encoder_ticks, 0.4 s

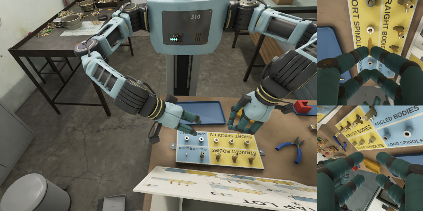R joints 82 26 -78 74 -60 70 -17, 529 24 127, -14 71 -69, -57 -62 -53, 16, tips 19 -16 131, 19 16 131, -19 16 131, -19 -16 131. L joints 89 45 -80 90 -80 90 45, 515 163 120, -2 -25 -97, 100 -1 -2, 0, tips 19 8 131, 19 -9 131, -19 -5 130, -19 6 131. Torso joints 635. Base. Camera 845 -20 567, -67 -11 -74, -10 99 -6
2979,2349,1162,2890,1363,2839,1853,16,19,-16,131,19,16,131,-19,16,131,-19,-16,131,3060,2559,1142,3072,1141,3073,2563,0,19,8,131,19,-9,131,-19,-5,130,-19,6,131,635,0,0,2048

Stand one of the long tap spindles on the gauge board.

2967,2413,1186,3063,1234,2872,1333,16,19,-16,131,19,16,131,-19,16,131,-19,-16,131,3060,2559,1142,3071,1140,3073,2563,0,19,-2,127,19,8,123,-19,9,124,-19,-6,124,635,0,0,2048
